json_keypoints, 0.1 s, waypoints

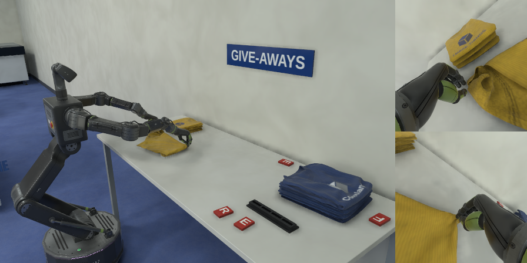R 652 -366 44, 21 -4 -98, 95 -22 21, 0, tips 13 53 119, 21 53 125, 2 57 126, -12 49 122, -28 51 109. L 653 70 31, 12 -2 -99, -99 1 -12, 8, tips 15 -36 124, 22 -59 125, 4 -60 125, -13 -60 122, -27 -60 109. Base. Camera -386 -2026 828, 53 78 -34, 82 -57 -3
{"right": {"points": [627.2, -361.0, 161.2, 642.5, -364.1, 41.8, 661.5, -368.5, 46.0], "thumb": [13.4, 53.3, 118.9], "index": [21.3, 52.6, 124.6], "middle": [1.5, 56.8, 126.1], "ring": [-12.3, 48.6, 122.0], "little": [-27.8, 50.9, 109.3]}, "left": {"points": [639.2, 71.6, 149.7, 639.4, 69.9, 28.9, 667.5, 69.6, 32.3], "thumb": [14.7, -36.1, 123.7], "index": [21.7, -59.0, 125.2], "middle": [3.9, -59.7, 125.0], "ring": [-12.6, -60.2, 121.9], "little": [-27.4, -60.0, 109.3]}, "base": [0.0, 0.0, 0.000]}

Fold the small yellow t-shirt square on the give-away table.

{"right": {"points": [627.0, -361.2, 161.4, 642.2, -364.2, 42.0, 661.3, -368.5, 46.2], "thumb": [21.2, 80.0, 99.7], "index": [19.3, 31.2, 113.3], "middle": [4.7, 41.6, 118.1], "little": [-27.7, 51.8, 109.3]}, "left": {"points": [638.2, 73.8, 154.5, 630.0, 72.2, 32.9, 672.6, 71.7, 37.6], "thumb": [15.0, -27.1, 124.3], "index": [21.0, -65.7, 125.1], "middle": [3.9, -66.1, 125.0], "ring": [-12.6, -66.4, 121.9], "little": [-27.4, -67.2, 109.3]}}
